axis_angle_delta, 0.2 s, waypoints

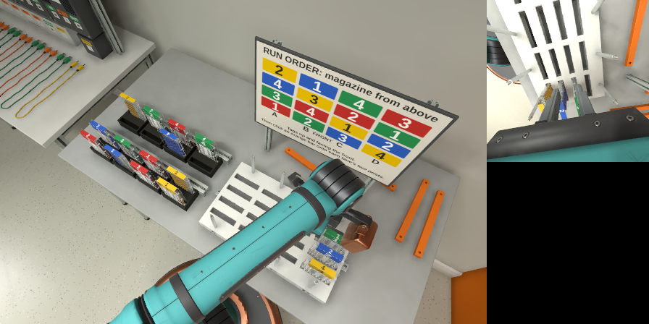R 422 -113 176, 0 -1 -100, 100 6 0, 29. Base. Camera 154 -116 905, 37 31 -88, 59 -81 -3

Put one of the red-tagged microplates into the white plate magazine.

position: -2.1 7.2 0.5; rotation: 0.96 0.24 0.15 0.4
base: 0.0 0.0 0.0
